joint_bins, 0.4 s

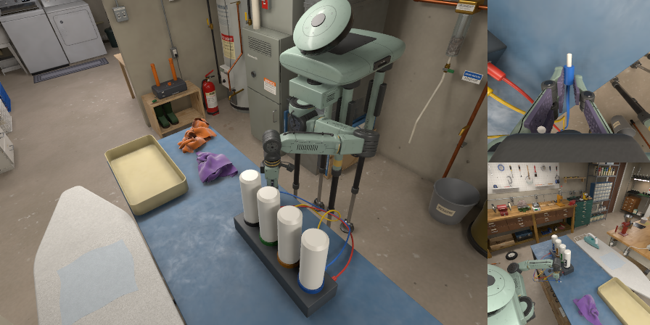R joints -89 100 73 123 -107 -98 11, 571 165 49, 0 0 -100, -74 -67 0, 13. Torso joints 602. Base. Camera 1132 824 922, -42 -65 -64, -79 61 -9

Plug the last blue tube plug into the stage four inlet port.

115 135 116 122 135 130 126 0 128 128 128 128
